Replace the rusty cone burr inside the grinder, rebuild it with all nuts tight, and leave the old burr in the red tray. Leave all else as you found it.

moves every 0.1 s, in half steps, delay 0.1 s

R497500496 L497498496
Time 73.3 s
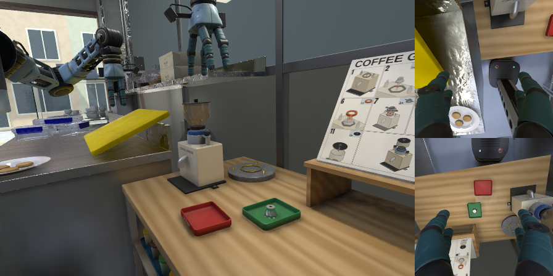C511 R500485392500600500461500592112t519434631i519566631m481566631r481434631e467453327 L417502462500600500539500408112t519566631i519434631m481434631r481566631e351479483

Lt500502499i500498499m500498499r500502499
Lt500510495i500490495m500490495r500510495
R499498496 Lt500520489i500480489m500480489r500520489
L500500498t500524484i500475484m500475484r500525484
Lt500519486i500479485m500479485r500521485
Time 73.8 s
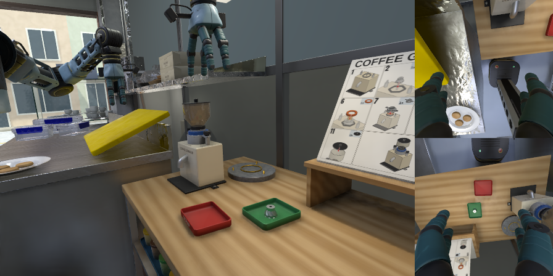C511 R500485392500600500461500592112t519434631i519566631m481566631r481434631e467453327 L417502462500600500539500408112t519587619i519414620m481414620r481586620e351479483

hold
hold
Li500498498m500498498r500502498
hold
B502497500
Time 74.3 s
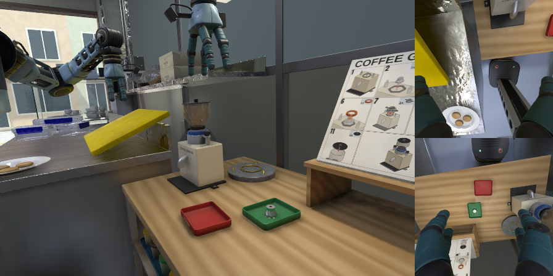C511 R500484392500600500461500592112t519434631i519566631m481566631r481434631e467453327 L417502462500600500539500408112t519593614i519406613m481406613r481594613e351479483

B505488499
B511475498
B516463497
B520453496
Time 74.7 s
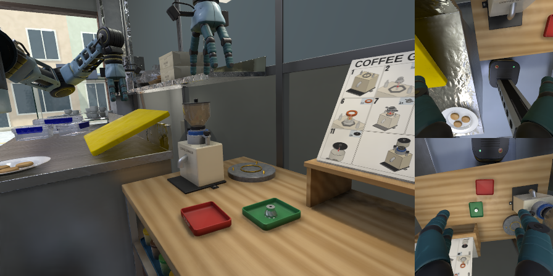C511 R505484387500600499461501592112t519434631i519566631m481566631r481434631e474454319 L422503457500600500539499408112t519593614i519406613m481406613r481594613e360480476

B523446496
B525443496
B525442496
B524444496
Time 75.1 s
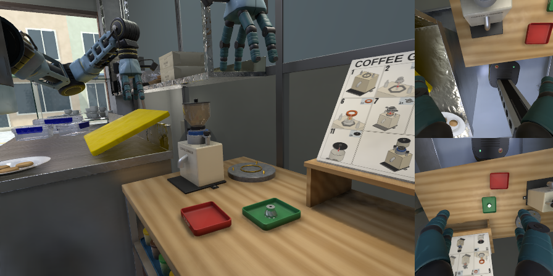C511 R527485365500600500462500593112t519434631i519566631m481566631r481434631e492453300 L445502435500600500538500407112t519593614i519406613m481406613r481594613e379479458

B522449496
B519457496
B514467497
B509478499
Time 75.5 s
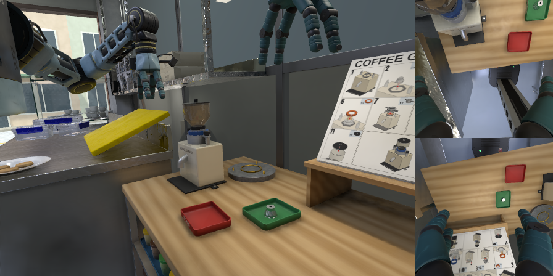C511 R543485348500600500463500593112t519434631i519566631m481566631r481434631e506453285 L462502420499600500537501407112t519593614i519406613m481406613r481594613e395479444

hold
hold
hold
hold
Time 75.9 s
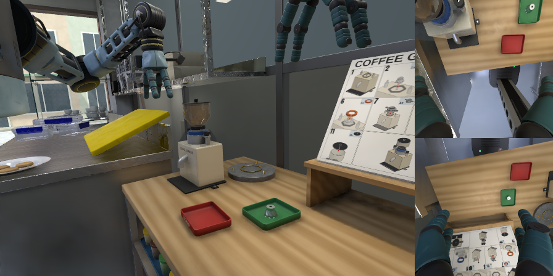C511 R543484347500600500463500593112t519434631i519566631m481566631r481434631e508453283 L462502419500600500537500407112t519593614i519406613m481406613r481594613e397479442

hold
hold
hold
hold
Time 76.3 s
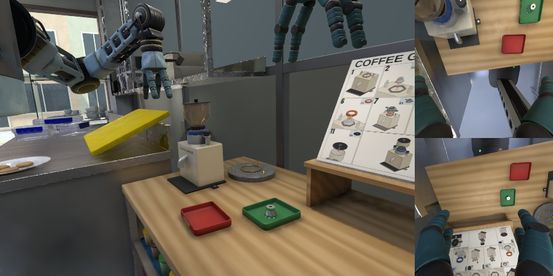C511 R544485347500600500463500593112t519434631i519566631m481566631r481434631e508453283 L463502419500600500537500407112t519593614i519406613m481406613r481594613e397479442

hold
L501496506502484498500t500487509i500513509m500513509r500487509e498488502
R499500496 L509492515501462496500e494472503
L515484532503430493500t500487508i500513508m500513508r500487508e485458507
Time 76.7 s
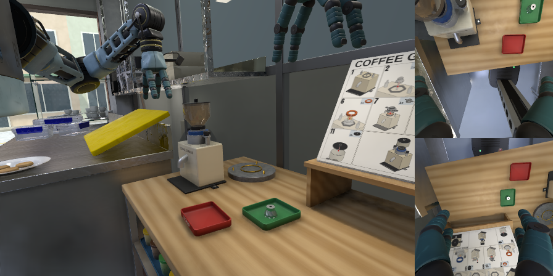C511 R543484347500600500463500593112t519434631i519566631m481566631r481434631e508453283 L463502420501600501545500410112t519584620i519413619m481413619r481587619e396477443

L520478545502404489500t500491506i500511507m500511507r500489507e490462504
L524474557502386486500t500499500i500504502m500504502r500496502
L525474563499378484500t500481508i500529511m500529511r500471511
L527474563499380484500t500491504i500511505m500511505r500489505
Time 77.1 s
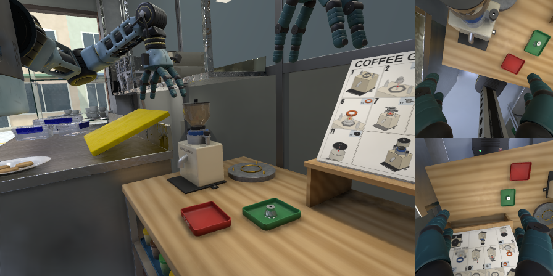C511 R543485347500600500463500593112t519434631i519566631m481566631r481434631e508453283 L467499428506600503584497446112t519578624i519422624m481422624r481578624e394472443

L529474564497382484500t500480508i500529509m500529509r500471509
L532472570495382483500t500499502i500498501m500498501r500502501
L535470575492378479500t500510496i500488495m500488495r500512495
L533472578490376477500
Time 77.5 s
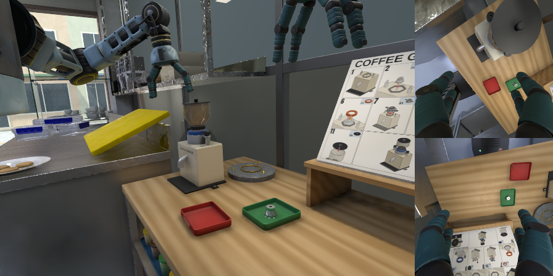C511 R543485347500600500463500593112t519434631i519566631m481566631r481434631e508453283 L473494443513599507596486526112t519566631i519437631m481437631r481563631e397472443

L530478572488374478500t500509495
L527486563486374476500
L525492553486374474500i500498499m500498499r500502499
L519498543483376472500
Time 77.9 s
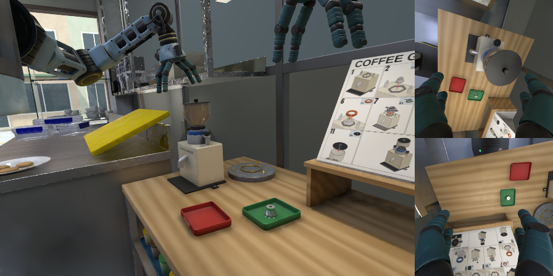C511 R543485347500600500463500593112t519434631i519566631m481566631r481434631e508453283 L478491455520597511548481586112t519575626i519426626m481426626r481574626e400473443

L514504534479378471500
L510510525477380471500
L507514515477388471500
L503514508482412477500
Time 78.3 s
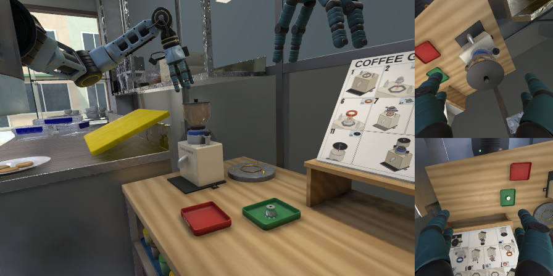C511 R543485347500600500463500593112t519434631i519566631m481566631r481434631e508453283 L480492460526595515484489598112t519575626i519425626m481425626r481575626e398474443

L500512502485438482500
L498506498492466489500
hold
hold
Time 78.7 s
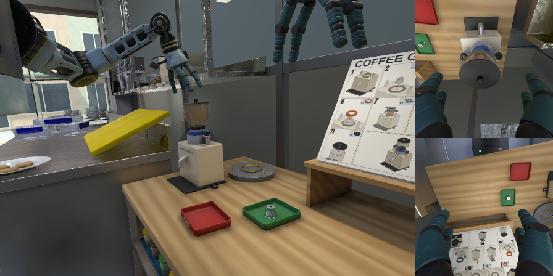C511 R543485347500600500463500593112t519434631i519566631m481566631r481434631e508453283 L481494461530594517449500586112t519575626i519425626m481425626r481575626e395474443

hold
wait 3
L497496494
hold
hold
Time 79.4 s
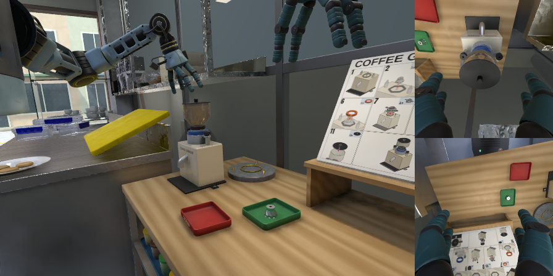C511 R543485347500600500463500593112t519434631i519566631m481566631r481434631e508453283 L481494461530594518449500586112t519575626i519425626m481425626r481575626e395474443

hold
L506502497
L513506496
L519508495
L519512495
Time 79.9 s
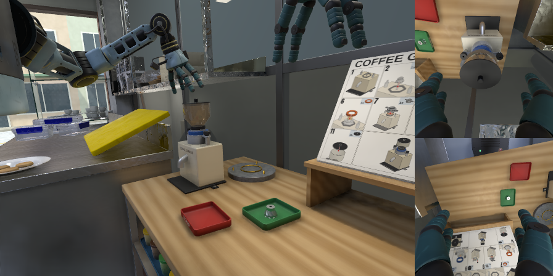C511 R543485347500600500463500593112t519434631i519566631m481566631r481434631e508453283 L483495461530594517449500586112t519575626i519425626m481425626r481575626e397475443

L516526499500500500500
L514542502
L515560506
L517570507
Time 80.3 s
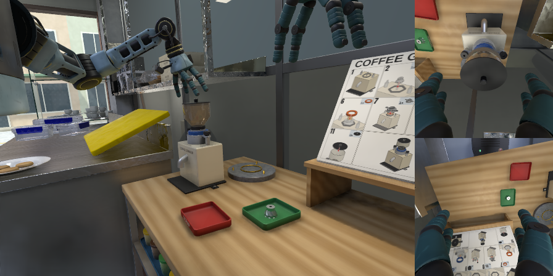C511 R543485347500600500463500593112t519434631i519566631m481566631r481434631e508453283 L486502462529594517449500586112t519575626i519425626m481425626r481575626e399477443

L515568508
L513558506
L507536503
hold
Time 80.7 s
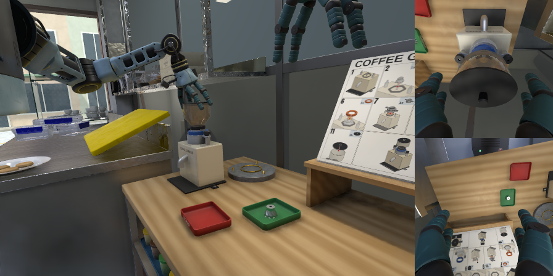C511 R543485347500600500463500593112t519434631i519566631m481566631r481434631e508453283 L489512463529594517449500586112t519575626i519425626m481425626r481575626e399480442

hold
hold
Lt500495503i500504503m500504503r500496503
Lt500489506i500510506m500510506r500490506
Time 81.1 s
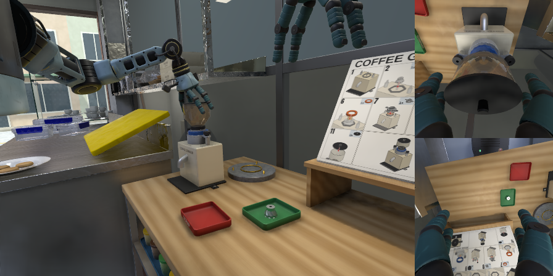C511 R543485347500600500463500593112t519434631i519566631m481566631r481434631e508453283 L489513463530594517449500586112t519575626i519425626m481425626r481575626e399480442

Li500510505m500510505r500490505
Lt500490503i500511504m500511504r500489504
Lt500487500i500511501m500511501r500489501
Lt500489500i500513501m500513501r500487501
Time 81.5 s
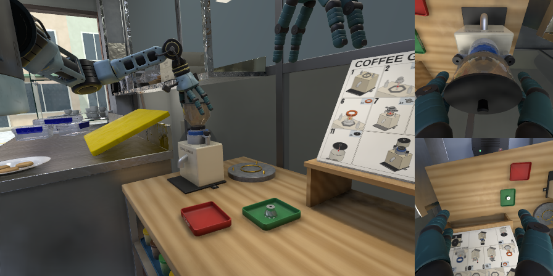C511 R543485347500600500463500593112t519434631i519566631m481566631r481434631e508453283 L489513463530594517449500586110t519562631i519436631m481436631r481564631e399480442

Lt500491500i500512500m500512500r500488500
Lt500500501i500503502m500504502r500496502
Lt500495502i500510503m500513504r500487504
Lt500487502i500521503m500524504r500476504
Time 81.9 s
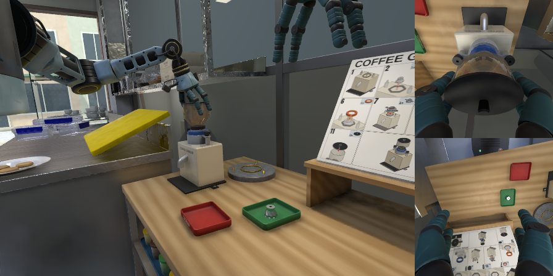C511 R543485347500600500463500593112t519434631i519566631m481566631r481434631e508453283 L489513463530594517449500586093t519554632i519445632m481442632r481558631e399480442

L499494496t500486502i500523502m500527503r500473503
L500476498
L499454496
L503430493500504500500
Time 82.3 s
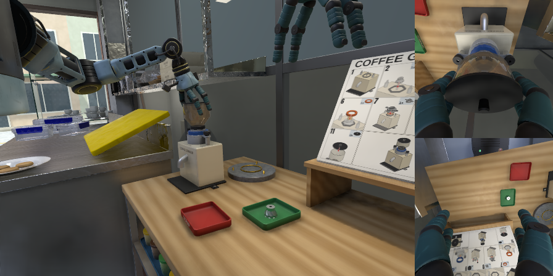C511 R543485347500600500463500593112t519434631i519566631m481566631r481434631e508453283 L489511463530594517449500586089t519552632i519447633m481444632r481556632e400480442

L512424484500508500500
L542452459500512502500
L572492431500514502500
L597536411500518502500
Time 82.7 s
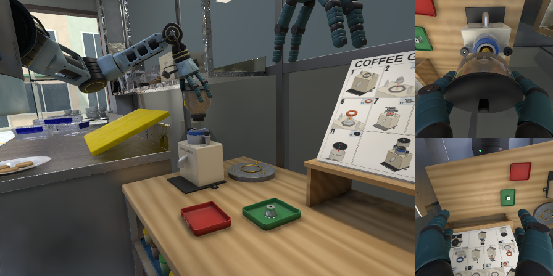C511 R543484347500600500463500593112t519434631i519566631m481566631r481434631e508453283 L495501458530594515454500589089t519552632i519447633m481444632r481556632e409480441

L606566403500520500500
L602590406500522498500
L593606412500522498500
L582620420500520498500
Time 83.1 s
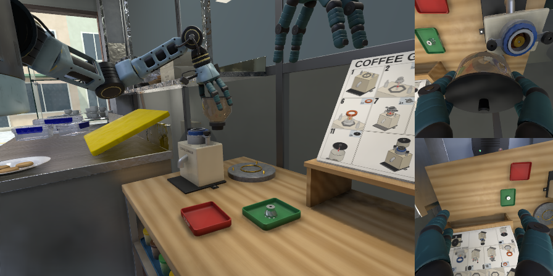C511 R544485347500600500463500593112t519434631i519566631m481566631r481434631e508453283 L511513444531595512464500593089t519552632i519447633m481444632r481556632e423487436

L575630427502520498500
L565640437502520498500
L554646445501520496500
L538640459501520496500
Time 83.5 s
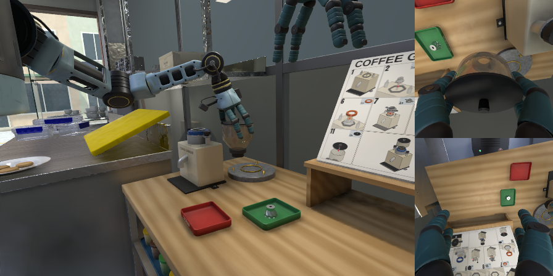C511 R544485347500600500463500593112t519434631i519566631m481566631r481434631e508453283 L525536432532595508476500597089t519552632i519447633m481444632r481556632e432495428

L522628474501518496500
L508596487502512498500
L499564494
L496534499500502498500
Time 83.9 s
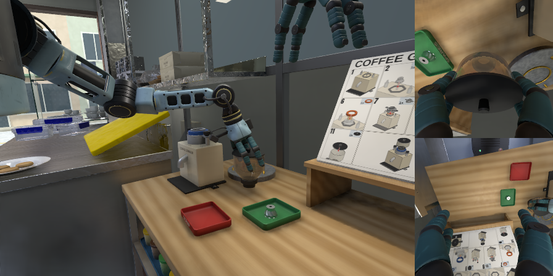C511 R544485347500600500463500593112t519434631i519566631m481566631r481434631e508453283 L530558427533594505486500599089t519552632i519447633m481444632r481556632e435501422

L496514501
hold
hold
hold
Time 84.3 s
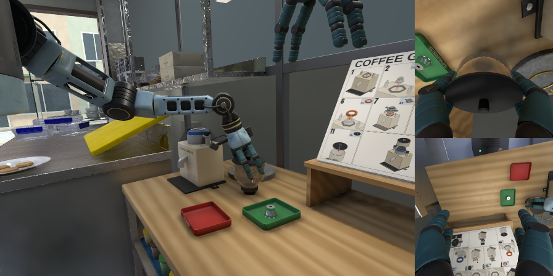C511 R543485347500600500463500593112t519434631i519566631m481566631r481434631e508453283 L530560428534594505486500599089t519552632i519447633m481444632r481557632e434501422

Lt500490501i500516502m500519503r500481503
Lt500497500i500505501m500506501r500494501
Lt500501500i500499500m500499500r500501500
Lt500503500i500497500m500497500r500503500
Lt500505501i500495501m500496501r500504501
Lt500519496i500482495m500484495r500515495
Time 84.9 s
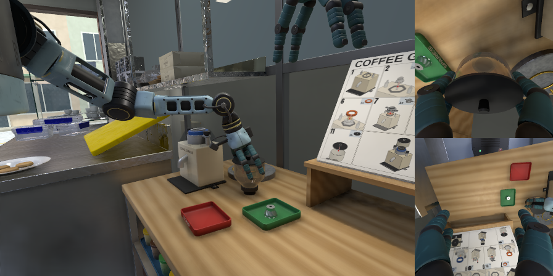C511 R543485347500600500463500593112t519434631i519566631m481566631r481434631e508453283 L530560428534594505486500599100t519558632i519442633m481438632r481562632e434501422

Lt500521493i500480492m500483493r500517493
Li500482492m500485493r500515493
Lt500504498i500494497m500496498r500504498
Lm500501500
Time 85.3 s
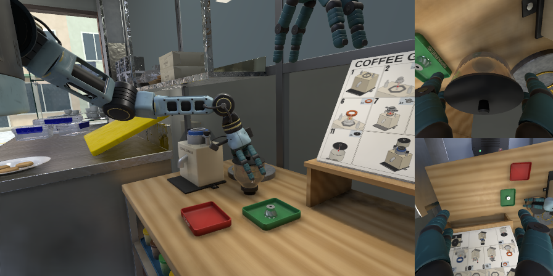C511 R544485347500600500463500593112t519434631i519566631m481566631r481434631e508453283 L530560428534594505486500599112t519575627i519425626m481424626r481576626e434501422

L498496498t500497501i500503501m500503501r500497501
L493484497
L489466496r500498501
L481442495
L477426496
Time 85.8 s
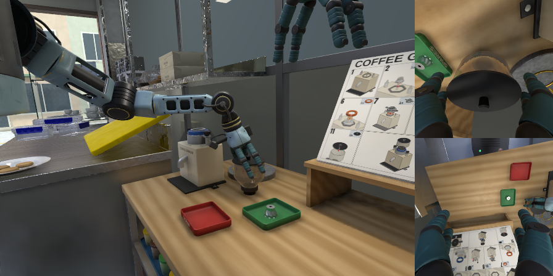C511 R544485347500600500463500593112t519434631i519566631m481566631r481434631e508453283 L529557428534594505486500599112t519573627i519427627m481427627r481573627e432500424

L477428496
L483444497
L491466497
hold
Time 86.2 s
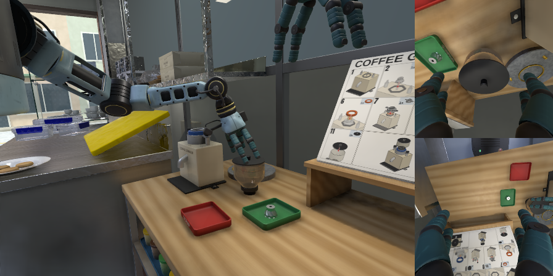C511 R543485347500600500463500593112t519434631i519566631m481566631r481434631e508453283 L525545427534594505486500599112t519573627i519427627m481427627r481573627e430498428

L497494496
hold
hold
L488490504505516503500t500495503i500505503m500505503r500494503
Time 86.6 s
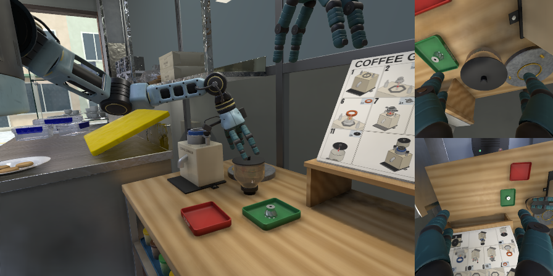C511 R543485347500600500463500593112t519434631i519566631m481566631r481434631e508453283 L525544427534594505486500599112t519573627i519427627m481427627r481573627e430498428

L479480510510534509500t500489504i500511504m500511504r500488504
L465462520516562514500t500489504m500511504
L452450528521584517500t500490502i500510503m500510503r500490502
L446444531521592519500t500487500i500514501m500514501r500487500
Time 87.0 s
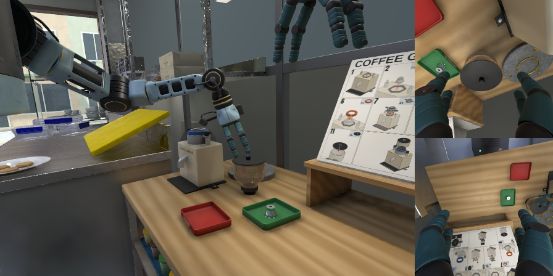C511 R544485347500600500463500593112t519434631i519566631m481566631r481434631e508453283 L519538431528596502525491596106t519560631i519438631m481438631r481561631e427494431

L446446529519590517500t500488500i500513500m500513500r500488500
L440444532517590517500t500489500i500511500m500512500r500488500
L435438537515594518500t500488500i500511500m500511500r500488500
L430436542513606518500t500488500i500512500m500512500r500488500
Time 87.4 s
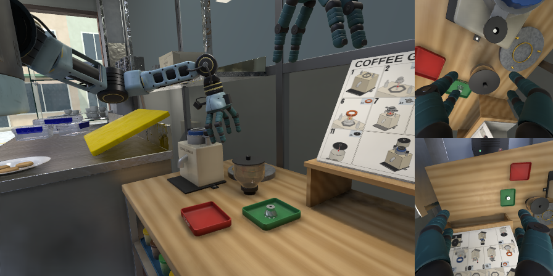C511 R544485347500600500463500593112t519434631i519566631m481566631r481434631e508453283 L510530436519598500567487573080t519547631i519451631m481451631r481548631e423487436

L430438540511616518500t500489500i500511500m500512500r500488500
L437452537507622519500t500488500i500511500m500512500r500488500
L446468529505624519500t500488500i500511500m500512500r500488500
L461488521501620516500t500488500i500512500m500512500r500488500
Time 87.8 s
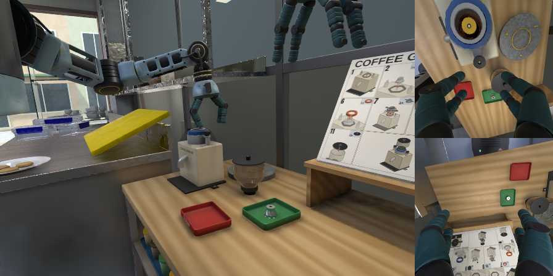C511 R543485347500600500463500593112t519434631i519566631m481566631r481434631e508453283 L497521443505600496600495500049t519530631i519465631m481466631r481533631e419481439

L474502514498612514500t500495500i500512500m500512500r500490500
L485508507496588511500t500495500i500505500m500505500r500495500
L492510501497564507500i500506500m500505500r500496500
L496506499498536502500t500494499i500506499m500506499r500494499
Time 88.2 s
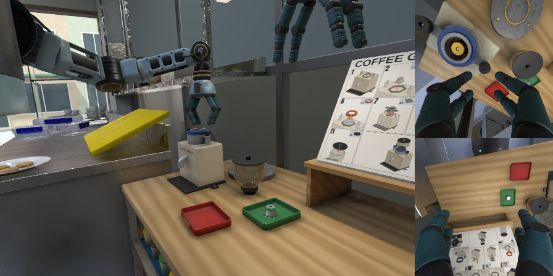C511 R544485347500600500463500593112t519434631i519566631m481566631r481434631e508453283 L495523445496600493587500451034t519524631i519474631m481474631r481526631e421480439

Lt500499500i500502500m500502500r500499500
Li500501500m500501500r500499500
hold
hold
L499516496
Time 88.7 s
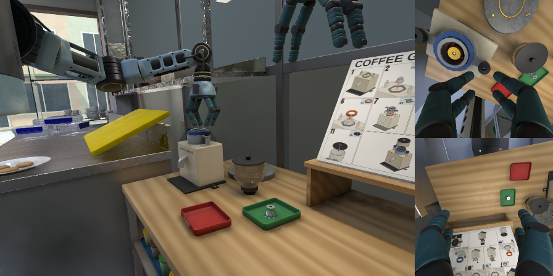C511 R543485347500600500463500593112t519434631i519566631m481566631r481434631e508453283 L494523445496600493585500448031t519523631i519476631m481476631r481524631e421480439

L499534496
L498544498500510502500
L494538501500524500500
L492524503500558500500
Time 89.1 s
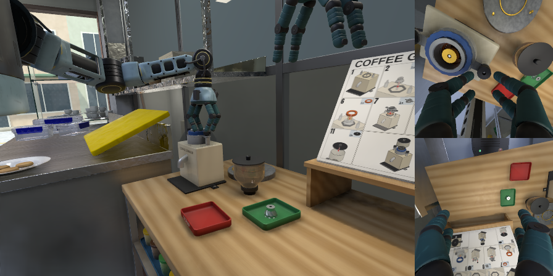C511 R543485347500600500463500593112t519434631i519566631m481566631r481434631e508453283 L494529445495600493582500443031t519523631i519476631m481476631r481524631e421482438

L489510506502588500500
L489502510502602500500
L490498512500596500500i500498500
L493498507500566500500
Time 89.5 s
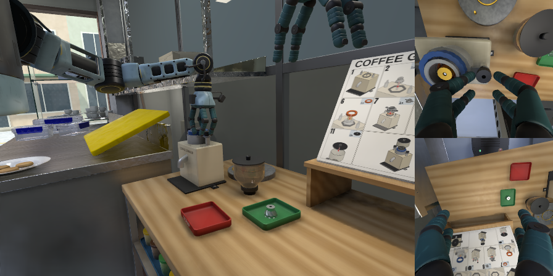C511 R543485347500600500463500593112t519434631i519566631m481566631r481434631e508453283 L493531447492600497535500406029t519523631i519478631m481476631r481524631e421481439

Li500497500
L498498498500510500500i500496501
hold
hold
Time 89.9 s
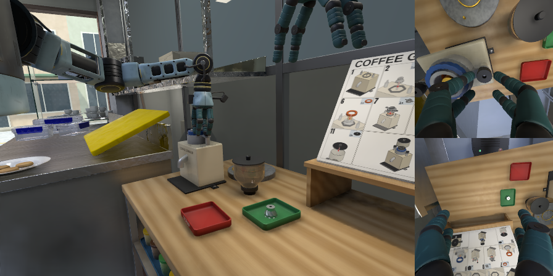C511 R543485347500600500463500593112t519434631i519566631m481566631r481434631e508453283 L492531447492600498527500404030t519523631i519477631m481476631r481524631e421481439

Lt500493500i500504501m500506500r500494500
L498500498500498500500t500497499i500503499m500503499r500497499
L498500498500494500500t500490497i500514496m500514496r500486496
L499498496500490500500t500484493i500526489m500525489r500475489
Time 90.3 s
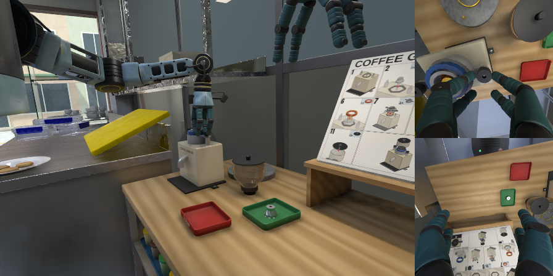C511 R543485347500600500463500593112t519434631i519566631m481566631r481434631e508453283 L492531447492600498529500404020t519519630i519482630m481484629r481516629e421481439

L499498494500480500500t500478490i500532484m500532484r500469484
L501498494500470500500m500524487r500477487
L503496491500452498500t500478491i500530484m500517491r500483491
L504496489500432498500
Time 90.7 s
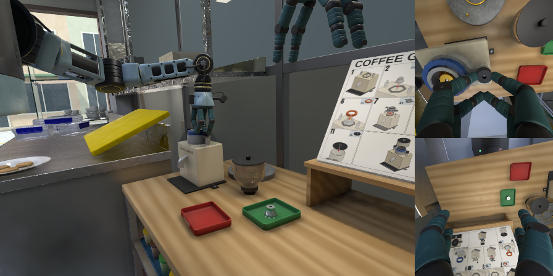C511 R543485347500600500463500593112t519434631i519566631m481566631r481434631e508453283 L493531447492600496544500410018t519518630i519484630m481495626r481506625e421481438

L508496487502404500500t500479491
L512496486500382500500m500517490
L516496487500368500500
L519496491500362500500
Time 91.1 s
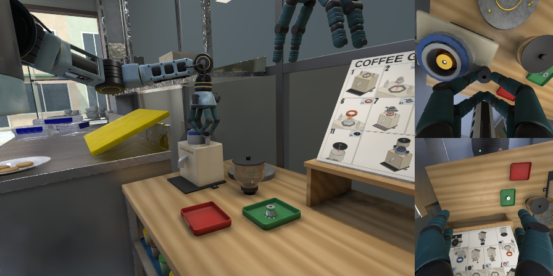C511 R543485347500600500463500593112t519434631i519566631m481566631r481434631e508453283 L495531445496600492589500455018t519517630i519483630m481495626r481505626e421482438

L519498495502360500500
L520498499502360500500
L519496503502360500500
L517496507500360498500
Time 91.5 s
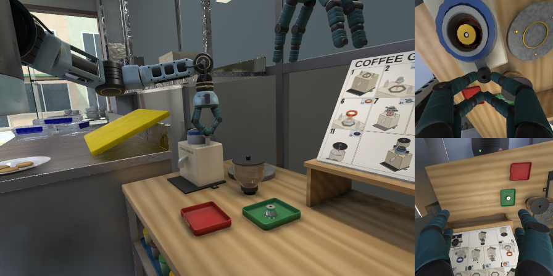C511 R543485347500600500463500593112t519434631i519566631m481566631r481434631e508453283 L499531445503600493589501547018t519517630i519483630m481495626r481505626e421484438

L514496512500360498500
L511496514500360500500
L507498517500360500500
L503498518502360500500
